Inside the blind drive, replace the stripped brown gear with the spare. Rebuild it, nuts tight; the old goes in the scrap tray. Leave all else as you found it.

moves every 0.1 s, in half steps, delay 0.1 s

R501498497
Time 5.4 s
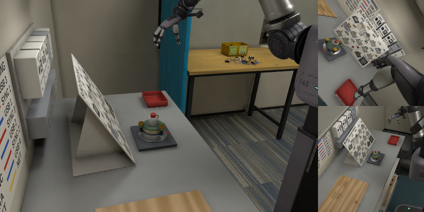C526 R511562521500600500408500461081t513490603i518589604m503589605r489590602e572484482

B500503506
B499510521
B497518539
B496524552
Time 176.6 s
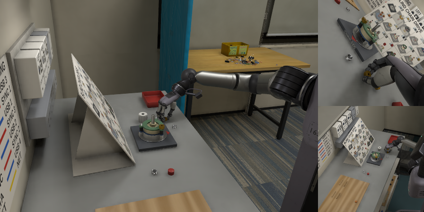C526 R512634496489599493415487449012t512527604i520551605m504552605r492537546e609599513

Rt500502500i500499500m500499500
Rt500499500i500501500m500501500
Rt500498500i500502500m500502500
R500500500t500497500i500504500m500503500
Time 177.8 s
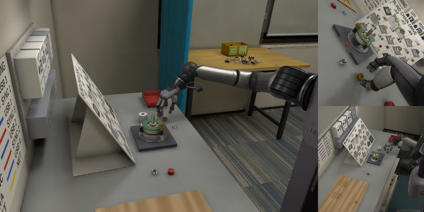C526 R512626496489599493414487451031t513517604i520560605m505561605r492535553e608597514

R497406468500546500500
R494426445500558500500
R491450421502570499500e466468508
R490472395500582500500e435462504
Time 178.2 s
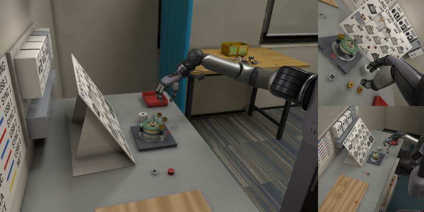C526 R511610492488599497404488475030t513518604i520560605m505561605r492534555e607592516

R488486378500590500500e392456494
R485494369499592503500
R485498369499592503500
R486502384500584504500
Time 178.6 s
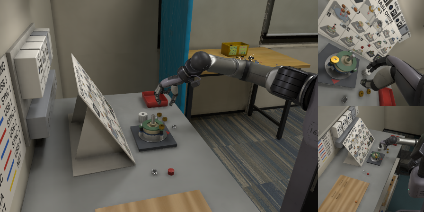C526 R509607473489599503404489524030t513518604i520560605m505561605r492534555e591585515

R490506406502572504500
R495518437501554502500
R497526463500538500500
R501522484500522500500
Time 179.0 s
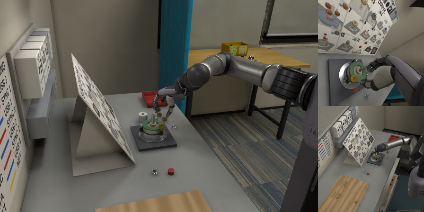C526 R507608456490599508424487563030t513518604i520560605m505561605r492534555e566575504

hold
hold
R502500499
hold
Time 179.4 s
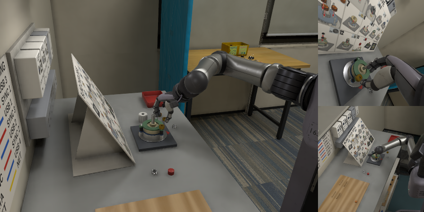C526 R507611454491599509430487571030t513518604i520560605m505561605r492534555e562574501

R500502500
R500514500t500506499i500497499m500497499
R502528499t500502500i500499500m500498500
R501536497t500507499i500496500m500496499r500500499
R501534497t500499500i500500501m500500501r500499500
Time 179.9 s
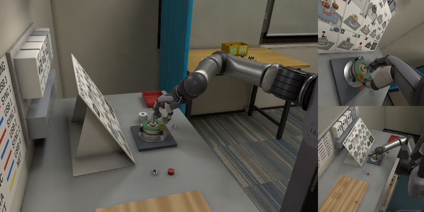C526 R507613454491599509430487571025t513521604i520559605m505559605r492534555e562574501

R501528497m500501500
R502524499t500497501r500500501
hold
hold
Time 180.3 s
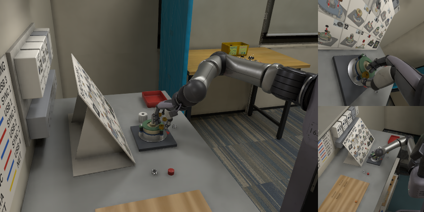C526 R507619454491599509430487570025t513521604i520558606m505559605r492533555e562574501

R501500497
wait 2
Rt500506500i500494500m500496501
R500498500500498500500i500493500m500495501
Rt500506500i500493500m500495500
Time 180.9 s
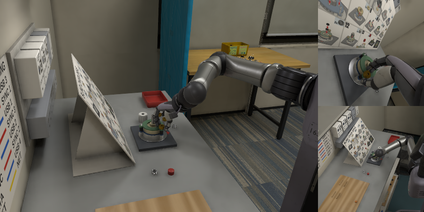C526 R507620454491599509430487571024t513521605i520557606m505558605r492534556e562575501

R502498499500496500500t500505499i500493499m500494499
Rt500501499i500493499m500494499
R502500499500492500500i500498500m500494500
R502498499500476500500t500508498i499495499m500497499r500500499
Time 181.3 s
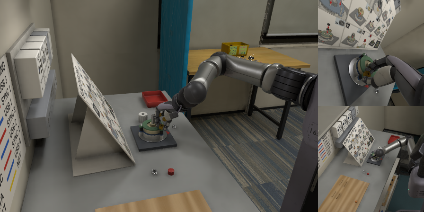C526 R507620454491599509429487569014t513525605i521550606m506553606r492534556e563575501

R502498499500454500500t501517495i498492497m499495497r500500497
R502498499500424500500t502523492i497489495m499492495
R503500501500400500500t501519494i498490496m499492496
R504498503500384500500t501520493i498490496m500492496r500500498
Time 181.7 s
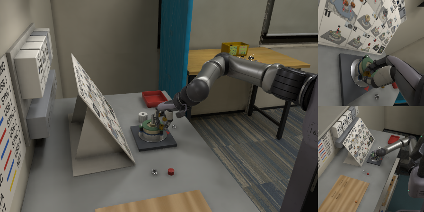C526 R507620454489599507415487551011t513527604i520549606m505551605r492534553e569577506

R504498503498380501500t501521492i498489496r500500498e608526544
R501500502498382501500m500491496r500500498
R501500502498384501500t501520492r500500498
R499498503499388503500
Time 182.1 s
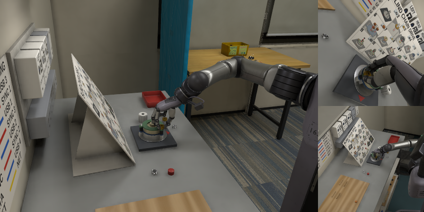C526 R507620454489599498402489485011t513528604i520550606m505552605r492534551e586582514

R497498504499392503500i498488495r500500498
R496498502498392501500
R496498500498386501500
R496498500497380499500r500501498
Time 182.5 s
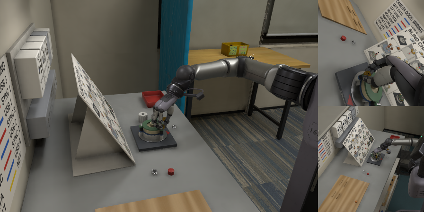C526 R507620454492599492431488428010t513528604i520550606m505552605r492534549e588582515

R496498500497376499500
R496498497497376499500t500519493
R496498497498376501500
R496498497498378501500r499501500
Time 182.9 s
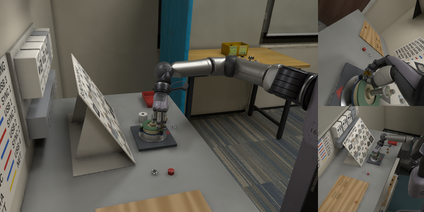C526 R507620455500599488496488401010t514528604i520550606m505552605r492535547e574579509

R496498496500376500500
R497498495499386498500
R497498495501400497500
R500498496501428497500
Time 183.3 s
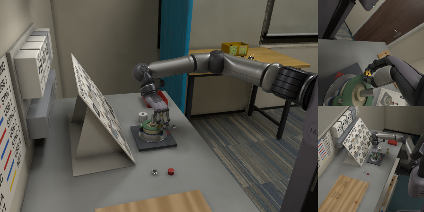C526 R507620455507599490562488423011t514528604i520550606m505552605r491536547e556572495

R500498496502460499500
hold
R501498497500496500500t499519492
hold
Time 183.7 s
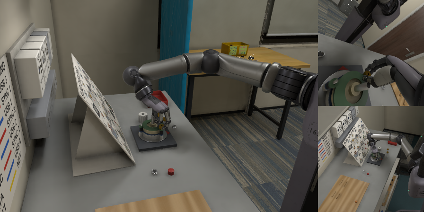C526 R507620455511599493583487445011t514528604i520550606m505552605r491536547e550570488

hold
Rt499510497i499494498m500495498
R500498496502506499500t501500500i500499500m500499500
R501494497502530499500t500498500i500502500m500501500
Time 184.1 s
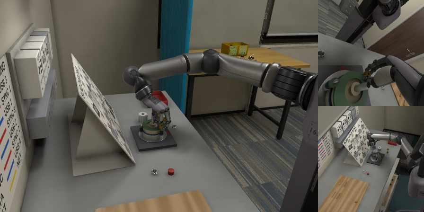C526 R507620455511599493583487446011t513528604i520550606m505552605r491536547e550570488

R504490498500558500500t500498500i500503500m500503500
R504486500500590500500t500497500i499503500m500504500
R505484502500610500500t500494500i499507500m500506500r500499502
R504486500500622500500i500506499m500504500r500499504
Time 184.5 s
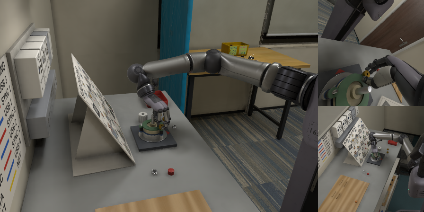C526 R506619454508599491565488425017t513525604i520554606m505555605r491536547e556571494

R504492498498626501500t499496500i500504499r501498505
R505496497498626501500t499499500r501499505e614548570
R505498497498626501500r500499504
R504498500498624501500r500500503
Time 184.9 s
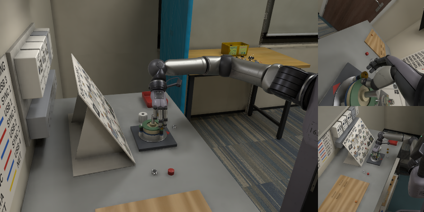C526 R507618454500599488497488401027t513520604i520559605m505559605r492534552e573580509

R504496498498622501500
R503496496498618501500
R504498494498614501500e534506510
R503498492498612501500
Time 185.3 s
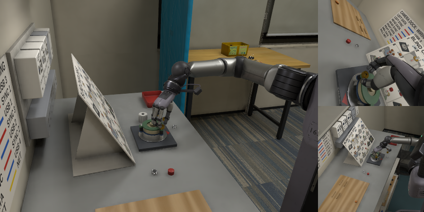C526 R507618455492599492431489428027t513520604i520559605m505559605r492534555e588581515

R499496494499616503500
R497498495499620503500
R496504497500626504500
R496508497502620504500
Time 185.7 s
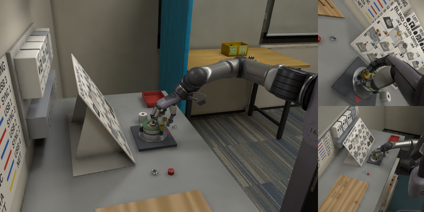C526 R508618454489599498401489487027t512520604i520559605m505559605r492534555e586582514

R496510497501610502500
R499508498503582501500
R500506500503550501500
Rm500501500
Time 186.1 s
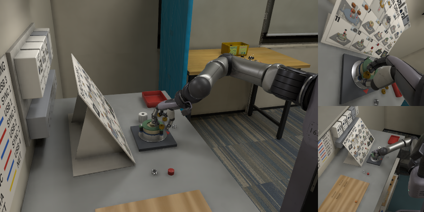C526 R507619454489599505414487549026t512520604i520559605m505558605r492534555e570577506

hold
Rm500502500
Rm500503500
Rt500505500i500496500m500496500
R499502503498498496500
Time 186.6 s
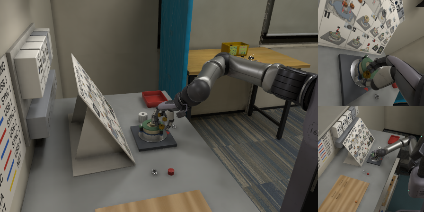C526 R507619454488599507419486557026t512520604i520559605m505557605r492534555e567576505

R499502503500496496500t500505500i500496500
Rt500504500i500496500m500496500
R502500499499496498500t500502500i500496500m500496500
Rt500499500i500496500m500501500
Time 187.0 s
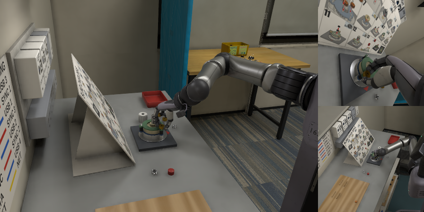C526 R507620454490599507418487556017t513525605i520555605m506553605r492534555e567576505

R502500499500486500500i500496500
R502500499500468500500i500498500
R500500500500442500500t500509498i499497499m500495499
R501500502500416500500t501516496i499494498m500492498r500500497
